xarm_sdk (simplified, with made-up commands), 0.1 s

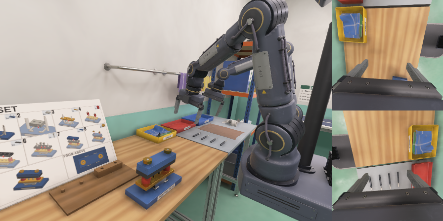R 438 -126 222, 21 11 -97, 98 -1 21, 110. L 440 127 221, 20 -11 -97, -98 1 -20, 110. Base. Camera 45 832 406, 58 -79 -20, -79 -60 9
right.set_servo_cartesian([437.9, -125.7, 222.1, 168.0, -6.2, 91.0])
right.set_gripper_position(850)
left.set_servo_cartesian([439.5, 126.7, 221.5, -168.1, -6.1, -91.7])
left.set_gripper_position(850)
base.move(0.0, 0.0, 0.0)

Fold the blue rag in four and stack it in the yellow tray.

finish()
